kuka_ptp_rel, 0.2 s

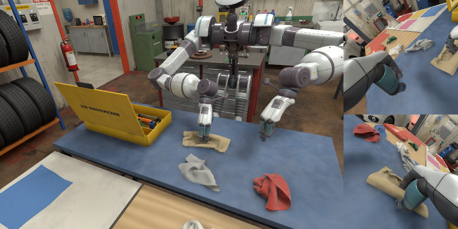R joints 84 27 -71 104 30 -83 64, 740 39 20, 0 1 -100, 100 9 0, 30, tips 21 30 153, 29 81 155, 6 80 154. L joints 115 62 -96 101 72 -50 28, 792 315 136, 0 0 -100, -95 31 0, 9, tips 21 -38 153, 23 -79 155, 9 -55 93. Torso joints 457. Base. Camera 1564 294 668, -76 -41 -51, -44 89 -7

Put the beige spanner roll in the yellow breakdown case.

R: GRIP(22.1)
R: SET_thumb({thumb_x 0.3, thumb_y 3.3, thumb_z 0.0})
R: SET_index({index_x 1.0, index_y -2.9, index_z 0.0})
R: SET_middle({middle_x 0.0, middle_y -3.0, middle_z 0.0})
L: GRIP(9.0)
